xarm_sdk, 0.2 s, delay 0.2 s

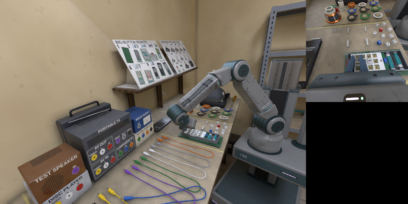R 378 -302 55, -71 -18 -68, -24 97 0, 14. Base. Camera 981 121 479, -60 -73 -33, -75 66 -9
arm.set_servo_cartesian([377.6, -301.6, 54.6, -179.9, -47.1, -166.0])
arm.set_gripper_position(105)
base.move(0.0, 0.0, 0.0)

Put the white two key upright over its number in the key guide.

arm.set_servo_cartesian([377.9, -300.4, 53.5, -179.9, -47.1, -166.5])
arm.set_gripper_position(96)
